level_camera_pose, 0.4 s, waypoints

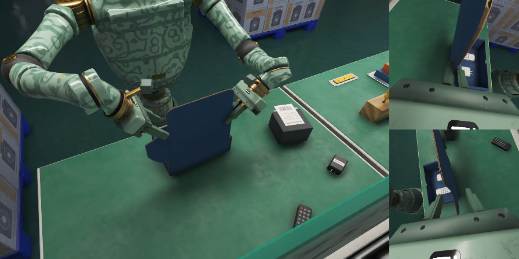R -100 469 448, 55 79 27, 43 2 -90, 54. L 97 552 561, -69 64 -33, -43 0 90, 6. Base. Camera 1536, -1 73 68, 100 1 0
R475617362555579527543502410054 L524638390431564467457500590006 B500500500

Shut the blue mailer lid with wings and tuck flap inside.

R472631350568565533543501410054 L524638390431564467457501590000
